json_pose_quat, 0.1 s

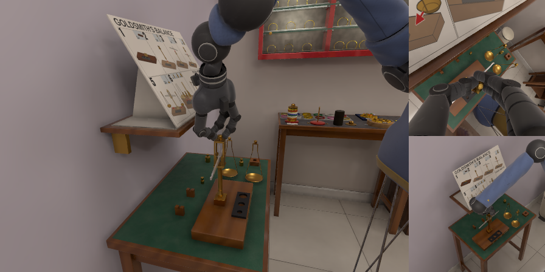R 688 21 262, 5 -50 -87, -77 -57 29, 0, tips 0 -8 174, 15 2 175, -15 22 178. Base. Camera 616 605 462, 17 -93 -33, -99 -16 -4
{"arm": {"position": [0.688, 0.021, 0.262], "rotation": [0.224, 0.878, -0.403, 0.129], "gripper": 0.000, "thumb": [0.000, -0.008, 0.174], "index": [0.015, 0.002, 0.175], "middle": [-0.015, 0.022, 0.178]}, "base": [0.000, 0.000, 0.000]}

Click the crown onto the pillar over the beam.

{"arm": {"position": [0.689, 0.021, 0.248], "rotation": [0.222, 0.878, -0.403, 0.130], "thumb": [0.000, 0.005, 0.168], "index": [0.015, -0.004, 0.172], "middle": [-0.015, 0.006, 0.173]}}
